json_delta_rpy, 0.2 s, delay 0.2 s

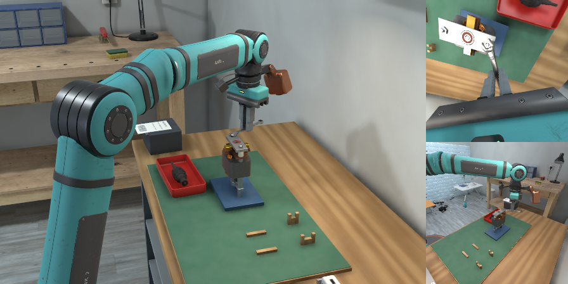R 606 507 186, 0 0 -100, -53 85 1, 10. Camera 218 -686 728, 21 88 -43, 97 -24 -1

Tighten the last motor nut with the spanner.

{"arm": {"position": {"x": 3.1, "y": -8.9, "z": 0.3}, "rotation": {"roll": -0.1, "pitch": 0.0, "yaw": -8.4}, "grip": 0.00}}
